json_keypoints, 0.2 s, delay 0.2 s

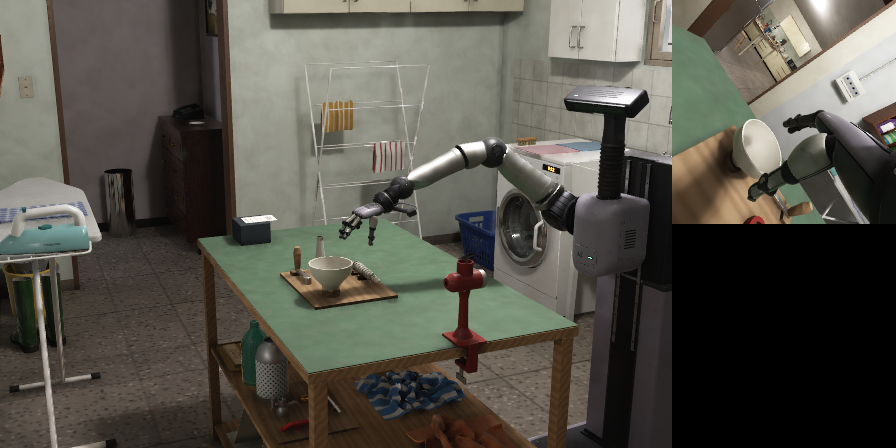R 694 -298 167, 36 -4 -93, 93 10 36, 81, tips 13 -11 103, 20 89 104, 5 90 105, -9 34 56. Base. Camera 1717 1601 784, -43 -86 -26, -89 45 -1
{"arm": {"points": [650.0, -292.6, 278.2, 647.0, -302.9, 148.5, 740.4, -293.0, 184.6], "thumb": [12.6, -10.6, 103.2], "index": [19.7, 89.0, 104.3], "middle": [5.5, 89.6, 105.3], "ring": [-8.6, 34.2, 55.7]}, "base": [0.0, 0.0, 0.000]}

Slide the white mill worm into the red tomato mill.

{"arm": {"points": [629.3, -351.6, 237.1, 582.6, -348.4, 115.7, 682.9, -355.5, 118.6], "thumb": [12.5, -10.3, 103.3], "index": [19.2, 89.0, 104.3], "ring": [-8.7, 34.1, 56.0]}, "base": [-0.2, -0.1, 0.000]}
